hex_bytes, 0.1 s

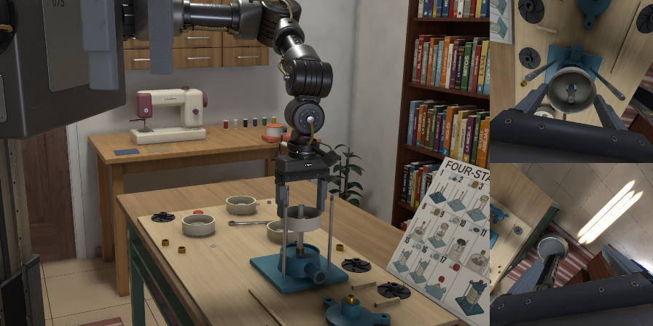R -94 42 477, 0 100 0, -22 0 -98, 110. L 126 409 1138, 0 100 0, -92 0 -40, 88. Base. Camera 579, 0 26 97, 100 0 0

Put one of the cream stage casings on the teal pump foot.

8008008008008008000007FE8008A28008008003BA800800800
